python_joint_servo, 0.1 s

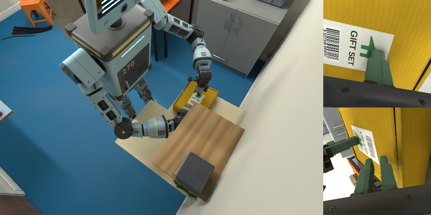R joints 51 14 -64 70 -81 54 17, 428 80 857, -14 84 -53, 8 -53 -85, 12. L joints 54 41 -66 99 -122 87 -126, 421 222 841, 1 -2 -100, -4 100 -2, 0. Torso joints 515. Base. Camera 639 -453 1936, -30 35 -89, 80 59 -3
right.servo_j([0.887, 0.242, -1.122, 1.222, -1.420, 0.944, 0.299])
right.gripper.move(0.012)
left.servo_j([0.941, 0.713, -1.149, 1.720, -2.131, 1.511, -2.205])
left.gripper.move(0.000)
torso.move(0.515)
base.move(0.000, 0.000, 0.000)

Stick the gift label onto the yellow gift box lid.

right.servo_j([0.840, 0.259, -1.079, 1.228, -1.374, 0.923, 0.242])
left.servo_j([0.940, 0.713, -1.149, 1.716, -2.131, 1.509, -2.207])
